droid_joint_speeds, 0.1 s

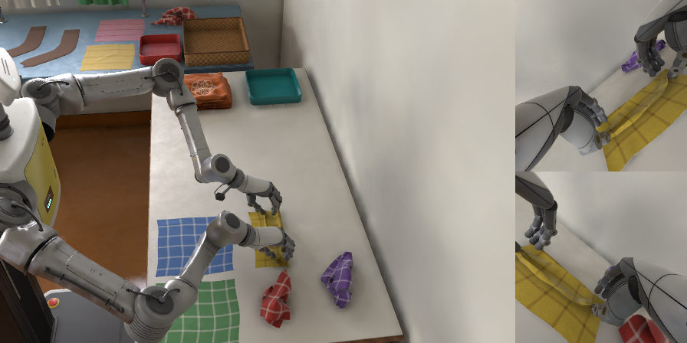R joints 57 39 -77 94 10 -59 85, 749 -92 32, 27 2 -96, 96 9 27, 20, tips 16 35 133, 25 70 135, 5 72 136, -11 72 133. L joints 78 42 -110 95 9 -48 114, 742 84 31, 27 -5 -96, -95 16 -28, 19, tips 16 -36 133, 25 -71 135, 6 -71 135, -11 -72 132. Torso joints 681. Base. Camera 537 -1078 1288, 11 73 -68, 99 -13 2

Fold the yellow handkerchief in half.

[0.00, 0.00, 0.00, 0.00, 0.00, 0.00, 0.00, 0.55, 0.003, 0.013, 0.001, 0.000, 0.000, 0.000, 0.000, 0.000, 0.000, 0.000, 0.017, -0.007, 0.00, 0.00, 0.00, 0.00, 0.00, 0.00, 0.00, 0.57, 0.003, -0.011, -0.001, 0.000, 0.000, 0.000, -0.003, -0.009, 0.002, 0.000, 0.000, 0.000, 0.000, 0.000, 0.000, 0.00]
